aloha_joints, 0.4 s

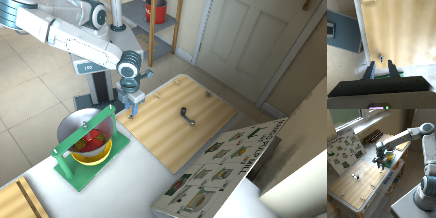R joints 48 64 78 117 109 -69 -50, 503 46 68, -1 0 -100, 93 38 -1, 36. Torso joints 480. Base. Camera 1032 -101 724, -57 32 -76, 39 92 9
[0.831, 1.121, 1.356, 2.037, 1.907, -1.200, -0.867, 0.33, 0.480, 0.000, 0.000, 0.000]

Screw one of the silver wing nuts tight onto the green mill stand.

[0.812, 1.150, 1.295, 2.056, 1.837, -1.145, -0.830, 0.33, 0.480, 0.000, 0.000, 0.000]
